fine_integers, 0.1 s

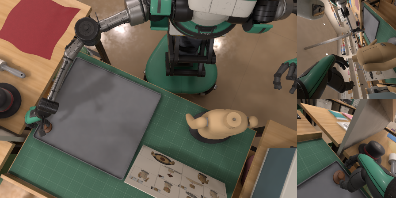R 552 -727 71, 21 1 -98, 4 -100 0, 44, tips 15 17 124, 24 76 125, 6 76 125, -10 40 66, -21 39 59. L 410 258 334, 92 -26 -28, 18 95 -26, 46, tips 15 -17 125, 24 -77 126, 6 -78 125, -10 -40 66, -21 -39 60. Base. Camera 642 -234 1187, -20 0 -98, -3 100 0
55181,-72742,7056,-31162,-596,-3309,4413,1514,1716,12416,2372,7629,12538,603,7629,12503,-956,4048,6646,-2133,3944,5944,40950,25826,33351,-79,18725,-3808,4571,1519,-1672,12454,2373,-7723,12562,604,-7763,12538,-1002,-4012,6586,-2145,-3931,5961,0,0,0

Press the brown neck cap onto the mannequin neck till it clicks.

55247,-72678,6847,-31178,-593,-3323,4451,1526,1687,12420,2370,7646,12540,601,7640,12504,-957,4049,6659,-2119,3951,5940,40960,25829,33346,-78,18724,-3810,4602,1511,-1699,12451,2371,-7725,12560,600,-7693,12533,-960,-4027,6533,-2129,-3952,5888,-9,6,0
